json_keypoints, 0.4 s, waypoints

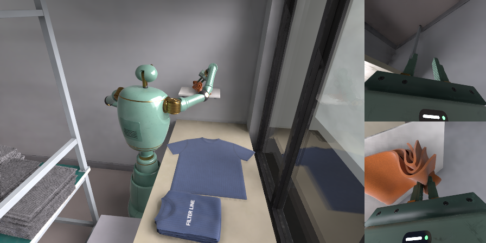R 607 -204 1258, 13 65 -75, -29 75 60, 13. L 353 206 834, 37 -20 -91, 48 88 0, 39. Base. Camera -1191 -948 1877, 79 40 -47, 46 -89 1
{"right": {"points": [592.3, -281.7, 1348.7, 612.0, -216.6, 1248.6, 602.6, -191.9, 1268.2]}, "left": {"points": [308.4, 229.6, 943.2, 367.0, 231.5, 834.4, 338.5, 179.9, 834.2]}, "base": [0.0, 0.0, 0.000]}

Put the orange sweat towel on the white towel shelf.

{"right": {"points": [601.6, -297.6, 1320.7, 620.6, -230.8, 1221.9, 612.6, -210.0, 1238.3]}, "left": {"points": [308.3, 229.5, 943.3, 366.9, 231.4, 834.5, 338.4, 179.8, 834.3]}, "base": [-0.1, -0.1, 0.000]}
